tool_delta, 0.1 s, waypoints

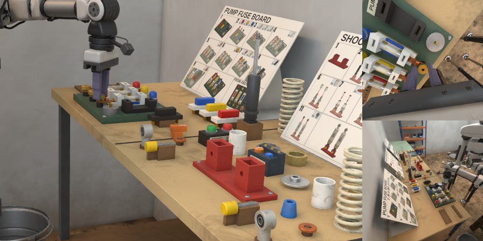R -193 384 1559, -2 100 0, -34 0 -94, 26. Base. Camera 1208, 2 28 96, 100 -6 0

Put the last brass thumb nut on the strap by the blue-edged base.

R501499501500501499507 B500500500
